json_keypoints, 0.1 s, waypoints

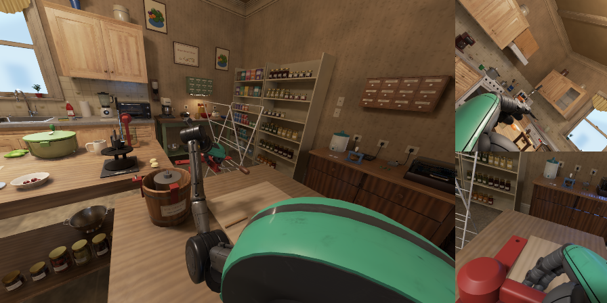R 430 -590 1104, 36 -29 -89, -46 -88 10, 14, tips 14 32 125, 22 62 126, 5 60 125, -10 42 56, -22 42 51. L 531 254 1245, 84 -54 9, -51 -82 -25, 96, tips 15 12 123, 21 -106 124, 4 -106 125, -13 -107 122, -28 -104 102. Base. Head -60 18. Camera 77 -82 1386, 45 -82 -35, -86 -50 7
{"right": {"points": [387.3, -555.1, 1211.0, 438.2, -574.8, 1102.8, 422.3, -604.9, 1106.2], "thumb": [14.3, 32.0, 124.5], "index": [22.1, 62.0, 125.8], "middle": [5.2, 60.5, 125.1], "ring": [-10.1, 42.5, 56.0], "little": [-21.8, 41.6, 50.9]}, "left": {"points": [430.5, 319.5, 1234.1, 501.2, 206.6, 1230.2, 560.2, 302.1, 1259.4], "thumb": [15.1, 12.0, 123.1], "index": [21.1, -105.7, 124.2], "middle": [4.0, -106.3, 125.3], "ring": [-12.5, -106.9, 121.6], "little": [-28.1, -104.4, 102.2]}, "base": [0.0, 0.0, 0.000], "head": [-1.048, 0.320]}

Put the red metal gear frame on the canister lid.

{"right": {"points": [423.1, -522.5, 1216.3, 471.4, -548.2, 1109.0, 462.2, -565.8, 1110.9], "thumb": [18.9, 65.3, 109.2], "index": [20.8, 43.9, 118.9], "middle": [5.5, 46.3, 117.5], "ring": [-10.5, 41.8, 56.0], "little": [-21.4, 41.6, 50.9]}, "left": {"points": [429.7, 320.7, 1234.3, 500.5, 207.8, 1230.6, 559.3, 303.4, 1259.9]}, "base": [-0.3, 0.3, 0.000], "head": [-1.046, 0.320]}
